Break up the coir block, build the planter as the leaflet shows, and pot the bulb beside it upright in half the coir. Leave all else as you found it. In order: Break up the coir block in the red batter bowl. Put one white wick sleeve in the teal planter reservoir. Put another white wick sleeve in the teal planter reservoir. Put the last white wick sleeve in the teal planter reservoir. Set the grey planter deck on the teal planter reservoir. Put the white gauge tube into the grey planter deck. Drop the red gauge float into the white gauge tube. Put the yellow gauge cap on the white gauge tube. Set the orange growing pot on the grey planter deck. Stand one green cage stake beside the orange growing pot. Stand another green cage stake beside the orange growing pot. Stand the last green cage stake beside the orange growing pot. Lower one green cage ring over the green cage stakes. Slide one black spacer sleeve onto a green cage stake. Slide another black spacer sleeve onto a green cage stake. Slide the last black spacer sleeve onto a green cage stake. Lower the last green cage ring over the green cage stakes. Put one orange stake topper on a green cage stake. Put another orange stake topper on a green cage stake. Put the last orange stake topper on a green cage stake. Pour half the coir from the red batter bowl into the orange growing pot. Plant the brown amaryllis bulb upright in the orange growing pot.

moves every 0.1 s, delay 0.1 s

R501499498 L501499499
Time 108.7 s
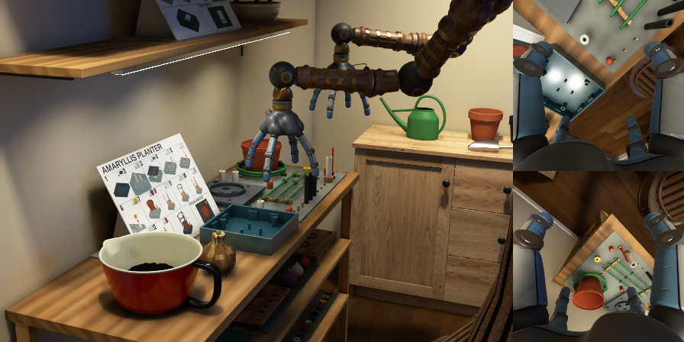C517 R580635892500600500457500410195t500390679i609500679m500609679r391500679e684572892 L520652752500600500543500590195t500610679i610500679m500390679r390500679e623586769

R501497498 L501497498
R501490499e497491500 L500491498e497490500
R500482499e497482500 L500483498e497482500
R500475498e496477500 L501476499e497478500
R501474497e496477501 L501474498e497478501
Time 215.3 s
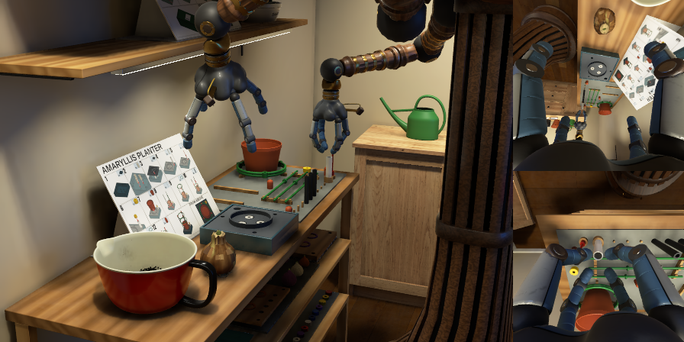C517 R567663851500600500408500461039t500471679i530500679m500529679r471500679e661577894 L482597659508592539418528450195t500610679i610500679m500390679r390500679e560483592

R502524501
R502516500
R502507500
hold
hold
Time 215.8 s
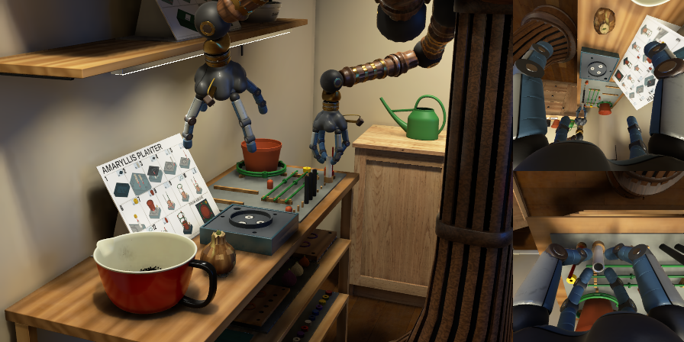C517 R567672851500600500408500462039t500471679i530500679m500529679r471500679e661582892 L482597659508592539418528450195t500610679i610500679m500390679r390500679e560483592

R501500500t500503500i498500500m500497500r502500500
Rt500505500i496500500m500495500r505500500
Rt500505500i495500500
Rt500505500i495500500m500495500r505500500
Rt500505500i495500500m500495500r505500500
Rt500505500i495500500m500495500r505500500
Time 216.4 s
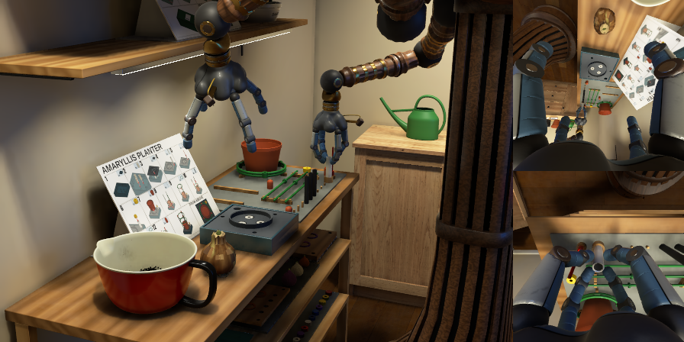C517 R567672851500600500408500461029t500476679i525500679m500524679r475500679e661582892 L482597659508592539418528450195t500610679i610500679m500390679r390500679e560483592

Rt500505500i495500500m500495500r505500500
Rt500505500i495500500m500494500r505500500
Rt500506500i495500500m500494500r505500500
Rt500500499i495500500m500499499r501500499
Rt500506496i493500496m500491495r508500496
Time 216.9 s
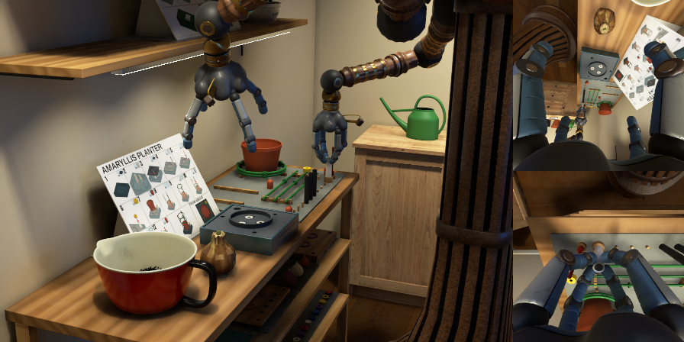C517 R567672851500600500408500461018t500482680i519500679m500519680r481500680e661582892 L482597659508592539418528450195t500610679i610500679m500390679r390500679e560483592

Rt500514492i483500489m500480488r518500489
Rt500519489i476500484m500473483r526500484
Rt500515492i481500488m500478487r521500487
hold
Rm499478487
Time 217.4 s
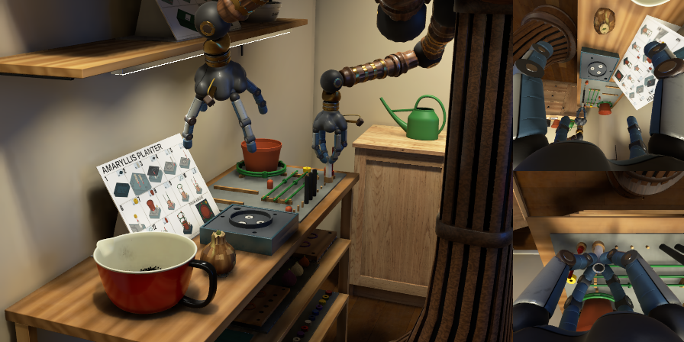C517 R567672851500600500408500461015t500483679i517500678m500518679r482500679e661582892 L482597659508592539418528450195t500610679i610500679m500390679r390500679e560483592

R501497500r520499488
R500485499
R498472496
R489471484501500502500t500515491i480500488m499477486r521500487
R480476471501500503500t500517490i478500486m499474484r524500485e470500501
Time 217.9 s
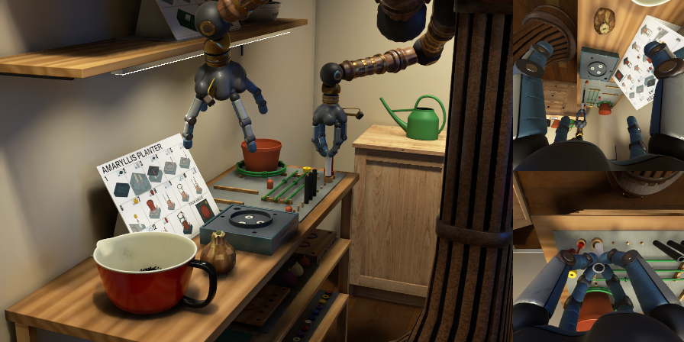C517 R566664850499600500408500462015t500483679i517500678m500518679r482500679e660580893 L482597659508592539418528450195t500610679i610500679m500390679r390500679e560483592

R475481463501500503500t500519488i475500484m499472482r527500483e460503499
R473483461501500503500m499471481
R473486460501500503500t500520488i474500483m499470481r528499482
R473489460501500504500m499470480
R473492459501500504500
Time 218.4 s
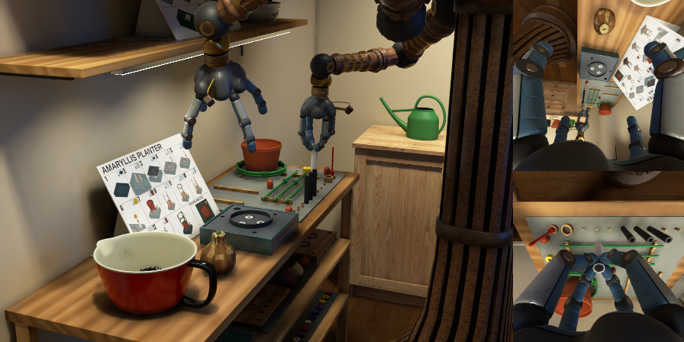C517 R551655829494600503408495462015t500484678i517500678m500518679r483500678e640582892 L482598659508592539418528450195t500610679i610500679m500390679r390500679e560483592

R473494459501500504500
R472496459501500504500e452507481
R472496459502500504500e452505480
R472496459501500504500e454506476
R473497459501500504500e456506474
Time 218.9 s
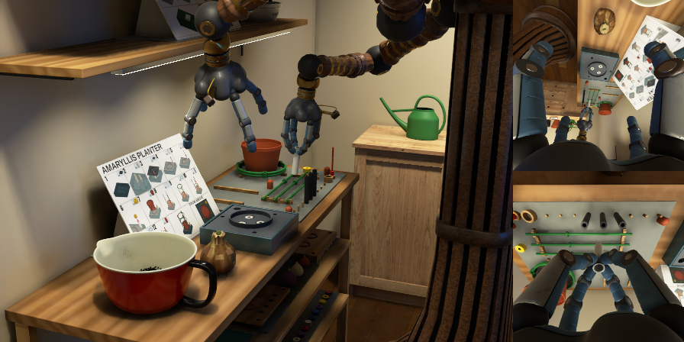C517 R536652808488599505408491462015t500484679i517500678m500518679r483500678e614587882 L482597659508592539418528450195t500610679i610500679m500390679r390500679e560483592

R473496459501500504500e457504472
R473495459501499504500e459503471
R472495459501499504500e460501469
R472496459501500504500e461500467
R472498459501500504500e463499466
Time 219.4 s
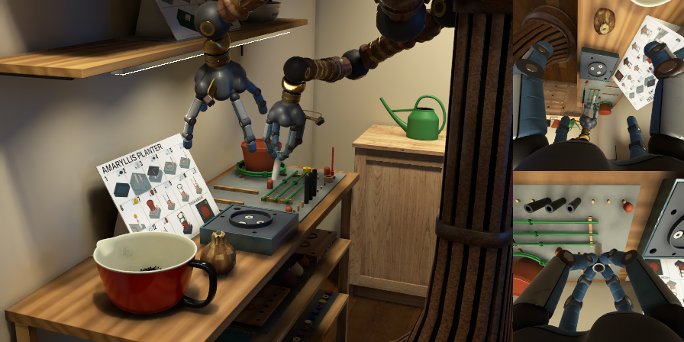C517 R518650783482598508409487461015t500484679i517500678m500518679r483500678e590589866 L482597659508592539418528450195t500610679i610500679m500390679r390500679e560483592

R472499459501500505500e466498465
R473501460501500505500e469498464
R473504460501500504500e471498463
R473507460501499504500e473499461
R473509461501499504500e476499461
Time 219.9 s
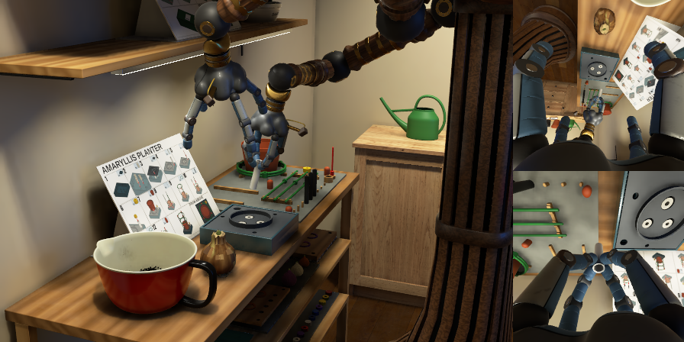C517 R501651760476597511410482461015t500484679i517500678m500518679r483500678e571588845 L482598659508592539418528450195t500610679i610500679m500390679r390500679e560482592

R477513466500500504500e481500464
R481514473500500504500
R490509486
R498503497
hold
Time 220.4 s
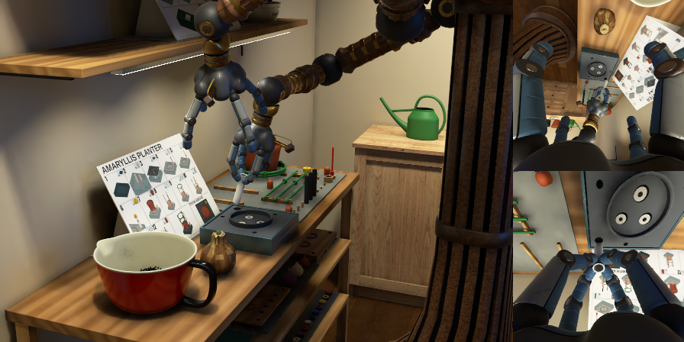C517 R491657745472595512411479460015t500484679i517500678m500518679r483500678e562588828 L482598659508592539418528450195t500610679i610500679m500390679r390500679e560482592

hold
hold
hold
R502506500500500501500
R502513500500500502500
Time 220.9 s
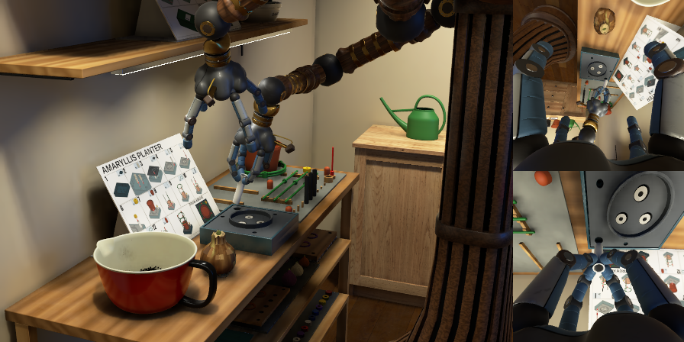C517 R491658745471595512411478460015t500484679i517500678m500518679r483500678e562588829 L482597659508592539418528450195t500610679i610500679m500390679r390500679e560482592

R503512500
R503506500
R504502500
R504500499
R502499500499500498500
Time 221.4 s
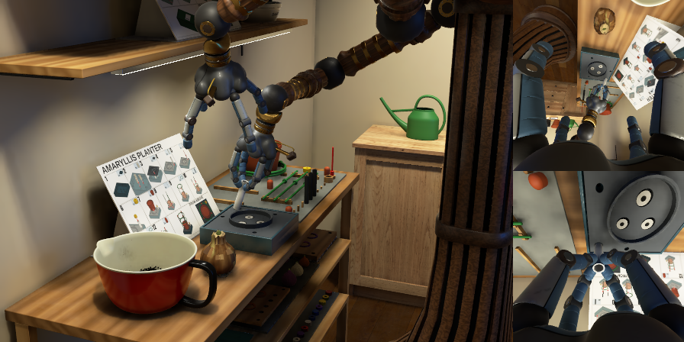C517 R492662745470595512411477460015t500484679i517500678m500518679r483500678e564591828 L482597659508592539418528450195t500610679i610500679m500390679r390500679e560482592

R500499501498500495500
R495499503497500491500
R491498505495500488500e492491493
R489498505494500486500
R489499506494500487500
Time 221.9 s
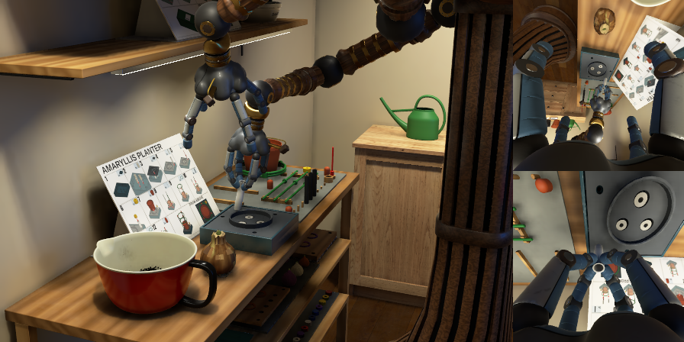C517 R489662746485599506409488461015t500484679i517500678m500518679r483500678e562589827 L482597659508592539418528450195t500610679i610500679m500390679r390500679e560482592

R492502504495500490500
R495505503497500494500
R498512502
R501517501
R502517500
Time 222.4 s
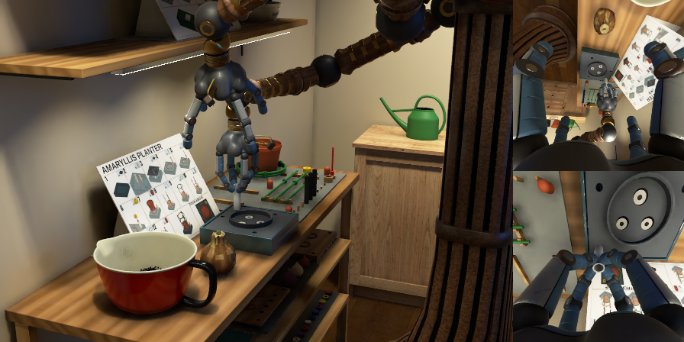C517 R486666747499600500408499462015t500484679i517500678m500518679r483500678e560588823 L482597659508592539418528450195t500610679i610500679m500390679r390500679e560482592

R501514501
R501508501
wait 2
Rt500510495i486500493m500484492r515500492
Rt500499500i499500500m500499500r501500500
Ri501500500m500501500r499500500
Rt500499500i501500500m500501500r499500500
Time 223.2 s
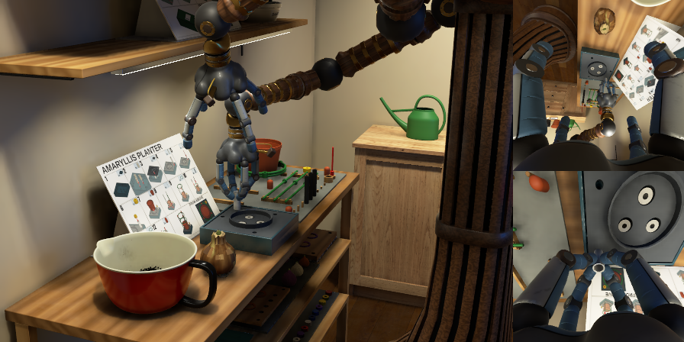C517 R486671747498600500408498462015t500483679i517500678m500518679r482500679e561591821 L482597659508592539418528450195t500610679i610500679m500390679r390500679e560482592

Rt500499499i502500499m500502499r498500499
Rt500498499i502500499m500502499r498500499
Rt500490499i509500499m500508499r491500499
Rt500491500i509500500r492500500
Ri506500501r494500501
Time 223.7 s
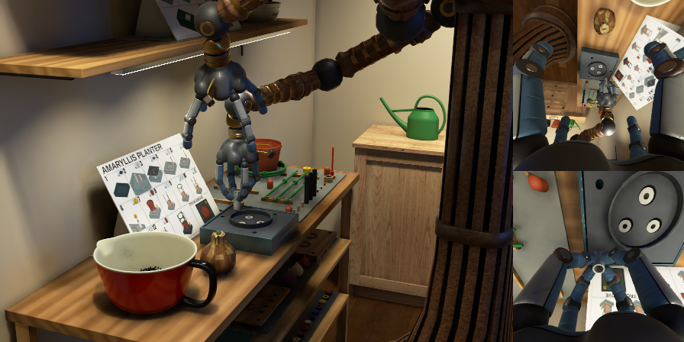C517 R486672748498600500408498462024t500478678i522500678m500522678r478500678e561591821 L482598659508592539418528450195t500610679i610500679m500390679r390500679e560482592

Rt500499501
R502491501t500504501i497500501m500496501r504500501e496494501
R503476502i496500500m500496500e495489506
R509469512t500504500i495500500m500495500r505500500e500490516
R520472526501500501500t500506498i493500497m500493497r508500497e510496530
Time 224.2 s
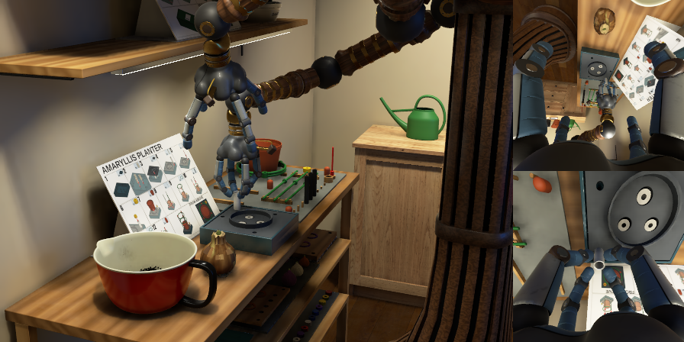C517 R486667748498600500408498462031t500475679i526500679m500525679r475500679e560589823 L482598659508592539418528450195t500610679i610500679m500390679r390500679e560482592

R527476536501500502500t500501500i498500500m500498500r501500500e518501540
R530479540501500502500e522501541
R531481541501500501500e524501540
R531483541501500501500r499500500e526501538
R531486541502500501500e528501537
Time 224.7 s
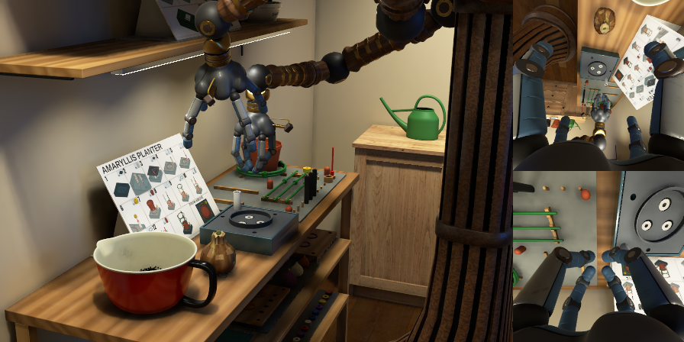C517 R497655764494600501408495461025t500478679i522500678m500522679r478500679e571589845 L482597659508592539418528450195t500610679i610500679m500390679r390500679e560482592

R532489542502500501500e531500536
R533492543501500501500e535501535
R534494543501500501500e538501534
R534496543502500501500e539500532
R534496544502500502500e541498531
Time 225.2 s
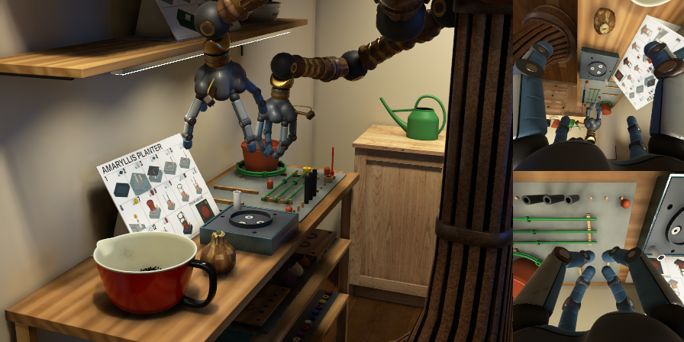C517 R516648789489599503408491461025t500477679i523500679m500522679r478500679e591590866 L482597659508592539418528450195t500610679i610500679m500390679r390500679e560483592

R533495544e544497530
R534496543501500501500e546496527
R534496543502500502500e548494525
R534496543e550492523
R533496543501501501500e551490521
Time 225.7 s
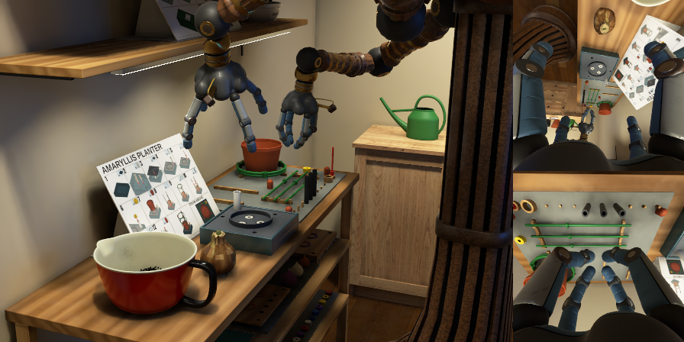C517 R534646813484599506409488461025t500477679i523500679m500522679r478500679e618588883 L482597659508592539418528450195t500610679i610500679m500390679r390500679e560483592

R533496543501501502500
R534497542501500502500
R533499542501500502500
R533503542501500502500
R533507541502500501500e557486505
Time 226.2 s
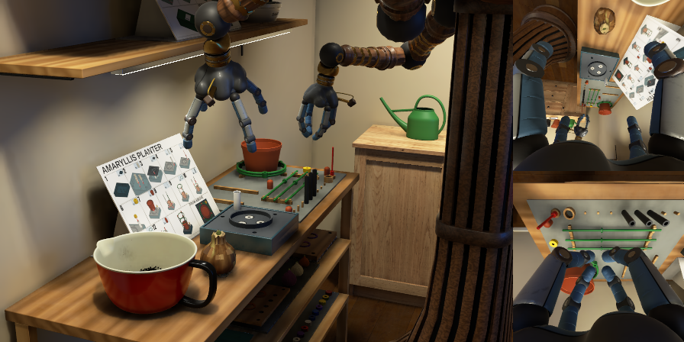C517 R552645836480598507409484461025t500477679i523500679m500522679r478500679e650583892 L482597659508592539418528450195t500610679i610500679m500390679r390500679e560483592

R533510541502500502500
R533512540501500502500
R529516534
R521523524501500501500
R512521514
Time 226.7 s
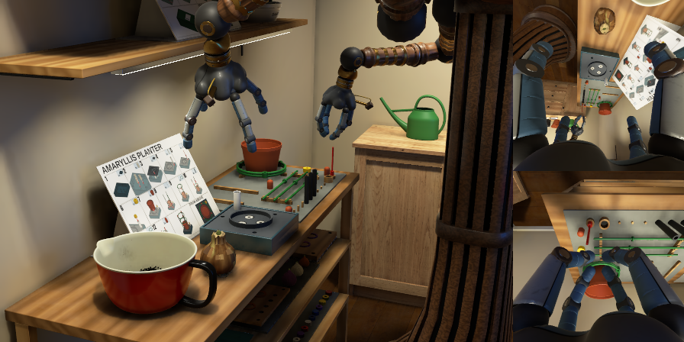C517 R567650856477597509410482460025t500477679i523500679m500522679r478500679e682577890 L482597659508592539418528450195t500610679i610500679m500390679r390500679e560483592

R505510506
hold
hold
hold
R502510499
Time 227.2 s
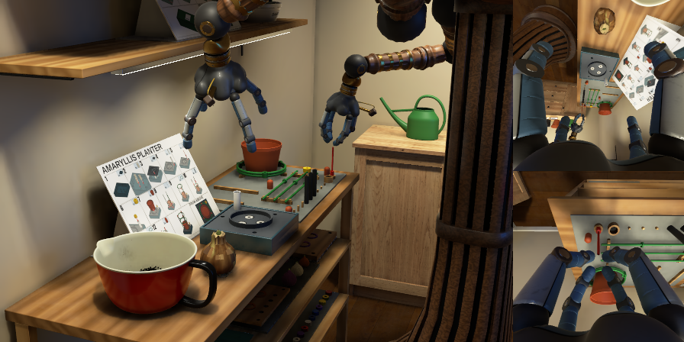C517 R571657862476597510410482460025t500477679i523500679m500522679r478500679e686578888 L482597659508592539418528450195t500610679i610500679m500390679r390500679e560483592

R502520499
R502520500
R501514500
R501507500
hold
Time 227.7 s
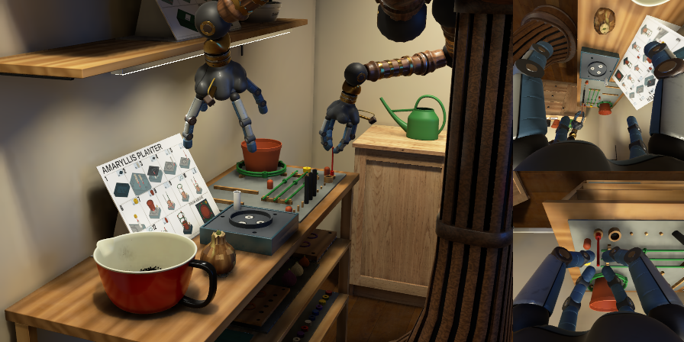C517 R572665861476597510410482460025t500477679i523500679m500522679r478500679e687582887 L482597659508592539418528450195t500610679i610500679m500390679r390500679e560483592

hold
Rt500506500i495500500m500495500r505500500
R502500500
Rt500506500i495500500m500495500r505500500
Rt500506500i495500500m500495500r505500500
Rt500506500i495500500m500495500r505500500
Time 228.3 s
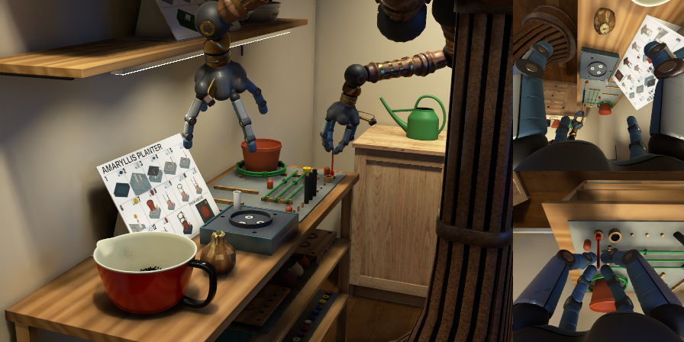C517 R572665861476597510410482460016t500483679i518500679m500518679r482500679e687582886 L482597659508592539418528450195t500610679i610500679m500390679r390500679e560483592

Rt500506500i495500500m500494500r505500500
Rt500506500i494500500m500494500r506500500
Rt500506500i494500500m500494500r506500500
Rt500502499i493500499m500499499r507500499
Rt500506496i493500496m500492495r507500496
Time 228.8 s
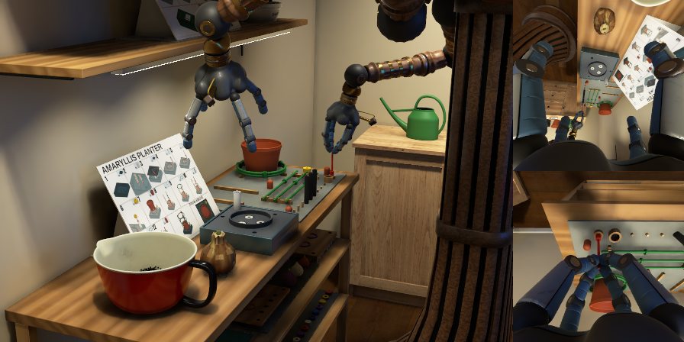C517 R572665861476597510410482460004t500489680i513500680m500513680r487500680e687582886 L482597659508592539418528450195t500610679i610500679m500390679r390500679e560483592

R500492499t500514492i483500489m500480488r517500489
R499478498t500520487i474500481m499470480r526500481
R493470490t500522486i472500480m499468478r529500479
R484473475
R476477465500501500500
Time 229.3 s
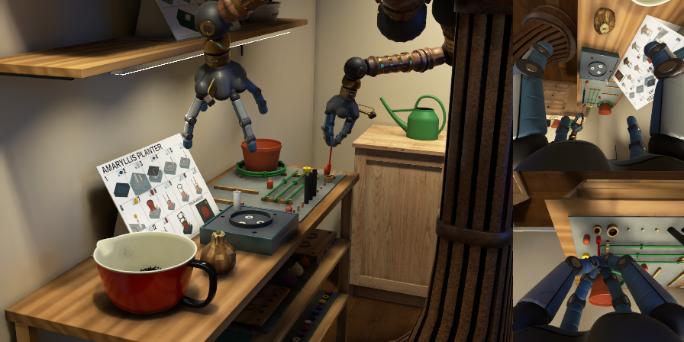C517 R571659860476597510410482460000t500492679i510500679m501512680r490500679e685580888 L482597659508592539418528450195t500610679i610500679m500390679r390500679e560483592

R473479463e451509507
R473480462e448508505
R473482461t500518488i476500484m498472481r525500483e446510501
R473486460t500515490i480500487m498475484r521501486e444512497
R473488460t500515491i481500488r520501487e443511494
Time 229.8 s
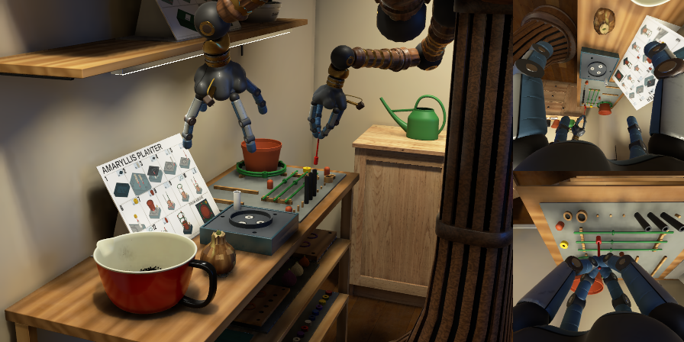C517 R555646839476597510410482461000t500493679i509500679m501512680r491500679e658585891 L482598659508592539418528450195t500610679i610500679m500390679r390500679e560483592

R472490460e441509490
R471491460t500515491i481501488e443508487
R471491460e444507484
R471491460e445505481
R472492460e447504478
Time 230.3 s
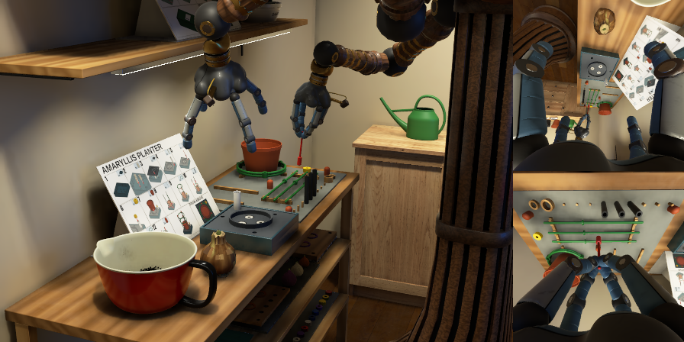C517 R541641819477597510410482461000t500492679i510500679m501512680r490500679e626590885 L482597659508592539418528450195t500610679i610500679m500390679r390500679e560483592

R472492460e445490481
R472491460t500517489i479501486m498472481r523501484e444480483
R472490460t500518488i478501485m498471480r524501483e448485478
R472491460t500520487i475501483m498468478r527501481e454493472
R472492460e458495469
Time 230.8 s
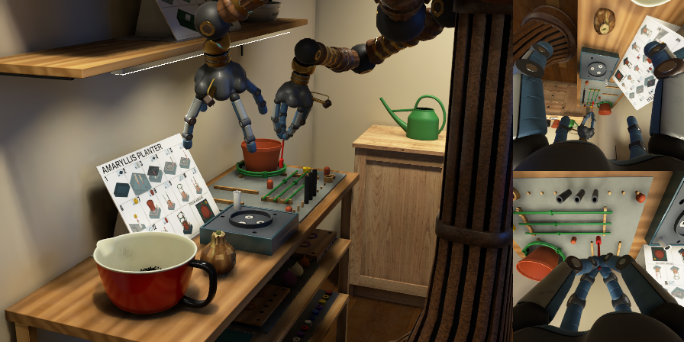C517 R524636796477597511410482461000t500492679i510500679m501512680r490500679e595585873 L482598659508592539418528450195t500610679i610500679m500390679r390500679e560483592

R472493460t500520487i474501482m498468477r528501480e460495467
R472495460e463495466
R472497460e466495464
R472499460e468495463
R472502460e471495462
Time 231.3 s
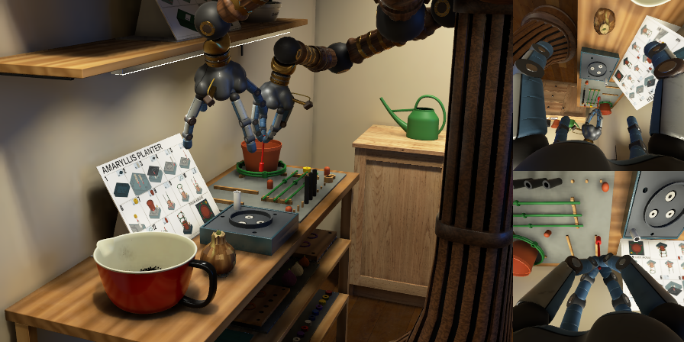C517 R506633771477597510409483461000t500493679i510501679m501512680r491500679e572581853 L482597659508592539418528450195t500610679i610500679m500390679r390500679e560482592

R472504460e473495461
R473506462e477495462
R475509466e481497464
R482508476
R493504490
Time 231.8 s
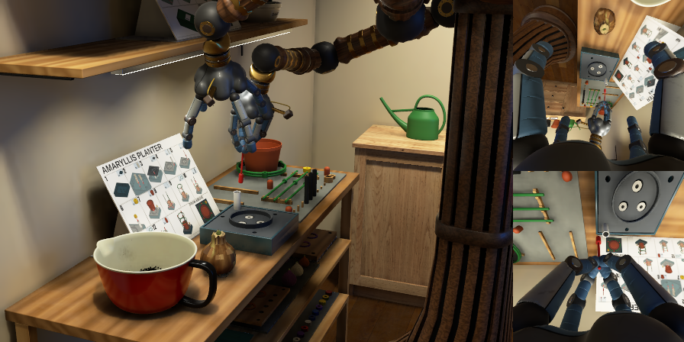C517 R491635751477597510409483461000t500493679i510501679m501512680r491500679e558578832 L482597659508592539418528450195t500610679i610500679m500390679r390500679e560482592

Rm497467477r528502480
hold
hold
hold
hold
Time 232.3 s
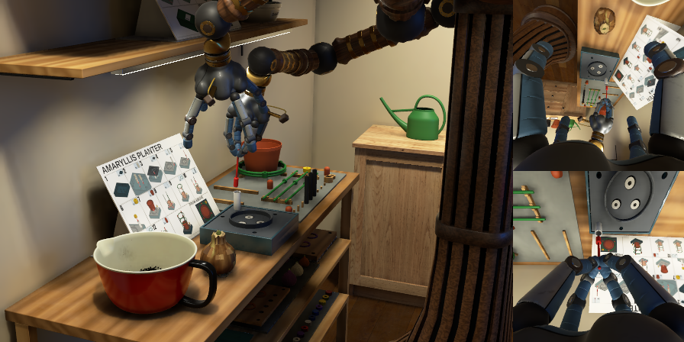C517 R488637747476597510410482461000t500493679i509501679m501512680r491500679e557579829 L482597659508592539418528450195t500610679i610500679m500390679r390500679e560482592

R501499501
R501499501i475502483m497467476r528503480
hold
hold
hold
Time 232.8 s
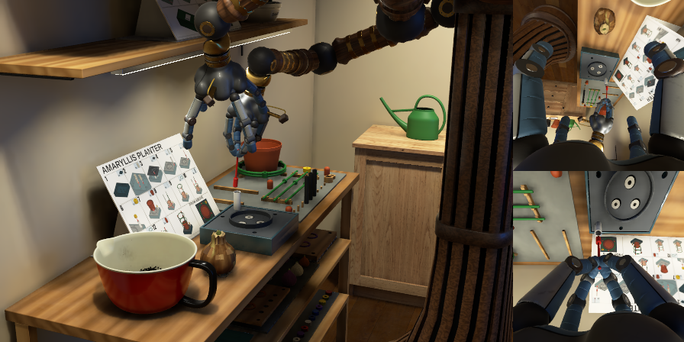C517 R487637746476597510410482461000t500493679i510501679m501512680r491501679e557579829 L482598659508592539418528450195t500610679i610500679m500390679r390500679e560482592

R499501503497500497500
R497503504495500494500
R498505504496500494500
R499505503498500496500
R500506501
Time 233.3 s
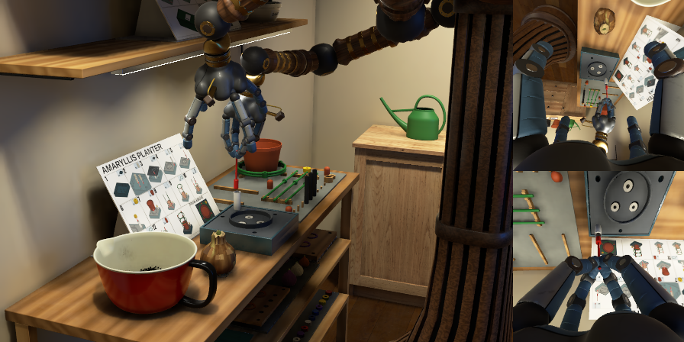C517 R486639748483598505409486462000t500493679i510501679m500512680r491501679e558580830 L482597659508592539418528450195t500610679i610500679m500390679r390500679e560482592

R502508500
R502515500i476502483m497466475
R502523501
R502528501e504510496
R501529501e503509496
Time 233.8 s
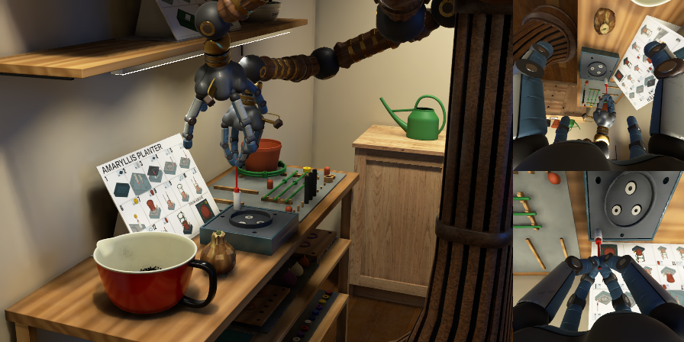C517 R486645748484599505408487462000t500493679i510501679m500512680r491501679e559584829 L482597659508592539418528450195t500610679i610500679m500390679r390500679e560482592

R501530501e504511495
R502529500e505512494
R502523500e504509495
R502515500
R501507500
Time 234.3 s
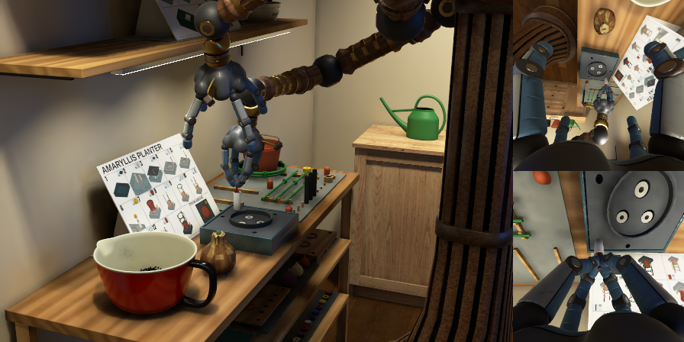C517 R486662748485599505408488462000t500493679i509501679m500512680r491501679e562589827 L482597659508592539418528450195t500610679i610500679m500390679r390500679e560482592

hold
R502499501
Ri477502484m497465474r529503479
hold
hold
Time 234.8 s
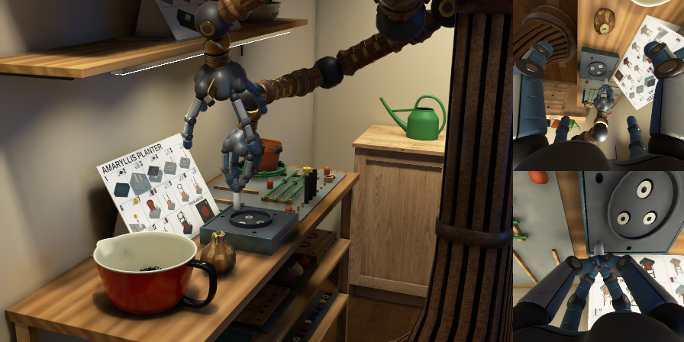C517 R486665748484599505408487462000t500493679i509501679m500512680r491501679e562590827 L482597659508592539418528450195t500610679i610500679m500390679r390500679e560482592

Rt500510495i488501493m498481489r515502491
Rt500501500i499500500m500499500r501500500
Rt500499500i501500500m500501500r499500500
Rt500499499i501500499m500501499r499500499
Rt500498499i502500499m500501499r499500499
Rt500497499i502500499m500502499r498500499
Rt500490500i509500500m500508499r491500500
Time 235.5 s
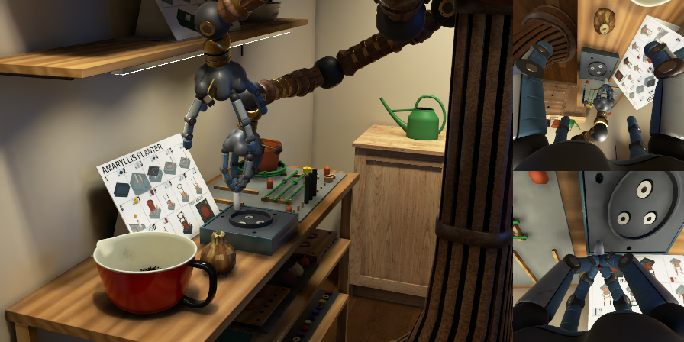C517 R486665748484599505408487462004t500490679i512501679m501514680r488501679e562590827 L482597659508592539418528450195t500610679i610500679m500390679r390500679e560482592

Rt500489500i509499500m499509499r489500500
Ri507499501m499505500r493499501
Rt500497500
R502491502t500496500i504500500m500503500r496500500
R504478506t500491500i509500500m500508500r491500500
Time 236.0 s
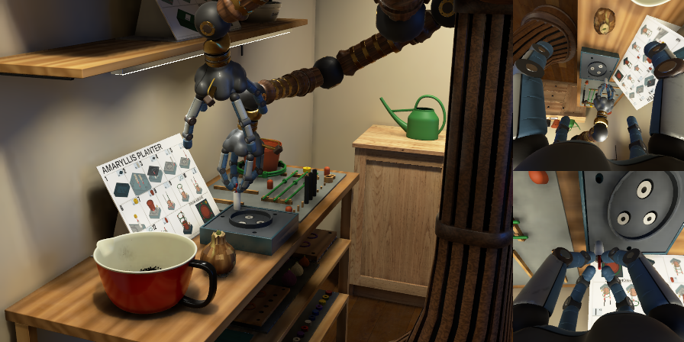C517 R486664748484599505408487462023t500479679i521500679m500522679r479500679e562590827 L482597659508592539418528450195t500610679i610500679m500390679r390500679e560482592

R510474517499500499500t500488500i512500500m500511500r488500500
R519481534e512497531
R524488546500500498500e520499540
R526490549t500499500e525502540
R526492549499500498500m500501500e527502538
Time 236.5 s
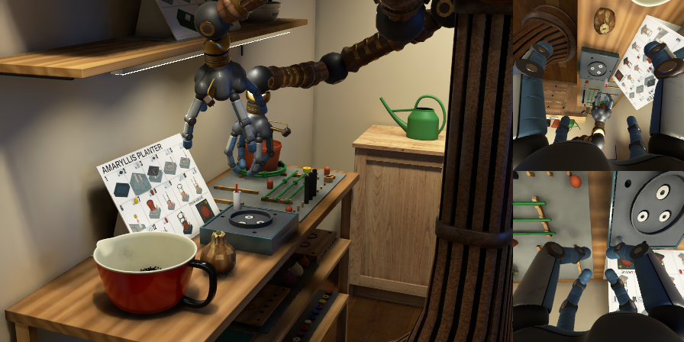C517 R494654764486599504408488462046t500467679i533500679m500532679r467500679e568589841 L482597659508592539418528450195t500610679i610500679m500390679r390500679e560482592

R525495549500500497500e529502536
R525498549500500497500e530502534
R524501549e532501533
R524503550500500498500e534501531
R524504550500500497500e535500528
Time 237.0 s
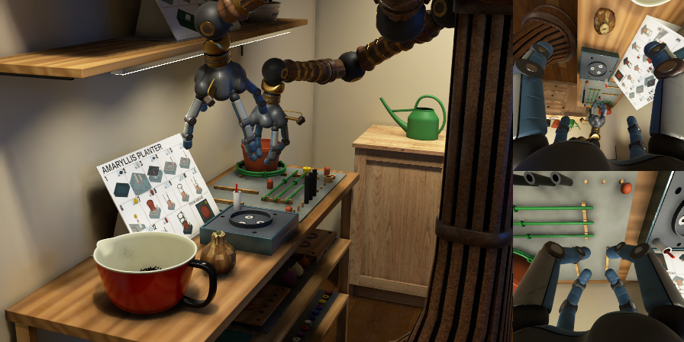C517 R508653791488599503408490462047t500467679i533500679m500533679r467500679e586590862 L482597659508592539418528450195t500610679i610500679m500390679r390500679e560483592

R524505550e535499526
R523506550500500498500e536498525
R524506549500500498500e536498523
R524505549500500498500e536497521
R524505549500500497500e536495519
